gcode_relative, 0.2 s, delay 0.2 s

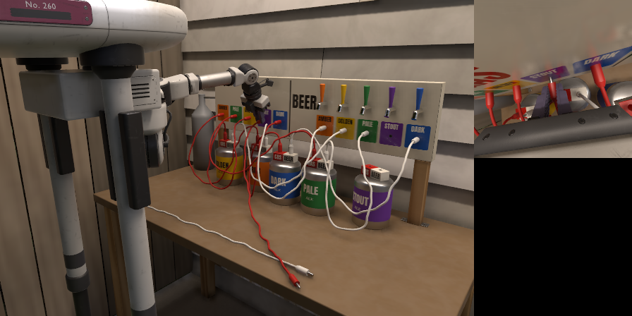R 943 206 291, 53 15 -84, 1 -98 -18, 14. Base. Camera -215 -724 539, 71 65 -27, 67 -74 -1

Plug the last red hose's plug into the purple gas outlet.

G91 G1 X-4.2 Y0.2 Z2.3 A0.0 B0.2 C0.1 S12.3
M100 (base) 0.4 0.1 0.0
